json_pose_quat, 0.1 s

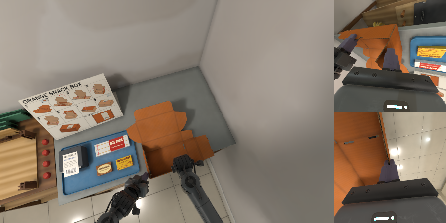R 273 -46 62, -3 -2 -100, -86 -50 3, 2. L 199 115 114, 51 -18 -84, -3 97 -23, 0. Base. Head 12 68. Camera 216 12 976, 37 8 -93, 21 -98 0
{"right": {"position": [0.273, -0.046, 0.062], "rotation": [0.016, 0.866, -0.499, -0.005], "gripper": 0.002}, "left": {"position": [0.199, 0.115, 0.114], "rotation": [0.262, -0.044, 0.958, -0.107], "gripper": 0.000}, "base": [0.000, 0.000, 0.000], "head": [0.209, 1.186]}

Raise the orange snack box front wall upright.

{"right": {"position": [0.272, -0.045, 0.061], "rotation": [0.019, 0.868, -0.497, -0.009], "gripper": 0.000}, "left": {"position": [0.197, 0.119, 0.113]}, "head": [0.206, 1.186]}
